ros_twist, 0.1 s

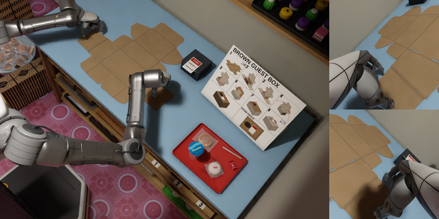R 740 -209 860, -6 -1 -100, 97 24 -6, 51, tips 11 5 134, 16 98 136, 6 47 80, -11 43 71. L 750 279 860, -6 1 -100, -96 28 5, 52, tips 11 -5 134, 17 -98 136, 6 -47 80, -11 -43 71. Base. Camera 14 -765 2213, 42 29 -86, 67 -73 8

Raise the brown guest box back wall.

right_twist: {linear: {x: 0.083, y: -0.009, z: -0.046}, angular: {x: 0.00, y: 0.00, z: 0.00}}
right_gripper: {position: 0.040}
right_thumb: {thumb_x: 0.005, thumb_y: 0.028, thumb_z: -0.041}
right_index: {index_x: -0.001, index_y: -0.027, index_z: -0.034}
right_middle: {middle_x: 0.000, middle_y: 0.000, middle_z: 0.000}
right_ring: {ring_x: 0.000, ring_y: 0.000, ring_z: 0.000}
left_twist: {linear: {x: 0.085, y: 0.008, z: -0.056}, angular: {x: 0.00, y: 0.00, z: 0.00}}
left_gripper: {position: 0.040}
left_thumb: {thumb_x: 0.014, thumb_y: -0.026, thumb_z: -0.041}
left_index: {index_x: 0.001, index_y: 0.037, index_z: -0.036}
left_middle: {middle_x: 0.000, middle_y: 0.000, middle_z: 0.000}
left_ring: {ring_x: 0.000, ring_y: 0.000, ring_z: 0.000}
cmd_vel: {linear: {x: 0.000, y: 0.000}, angular: {z: 0.00}}
